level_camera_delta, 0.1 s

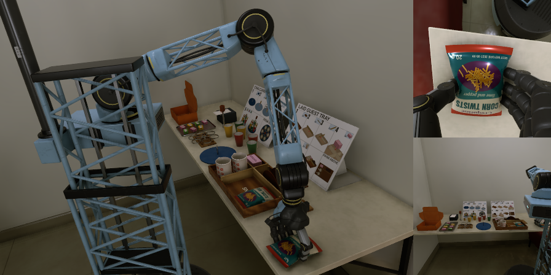R 197 797 823, 0 100 0, -39 0 92, 79, tips 0 -54 176, 30 48 178, 0 48 178, -30 48 178. Base. Camera 822, -5 40 91, 99 12 0

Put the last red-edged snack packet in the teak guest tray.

R500496500500500500496t500502500i500497500m500498500r500498500 B500500500
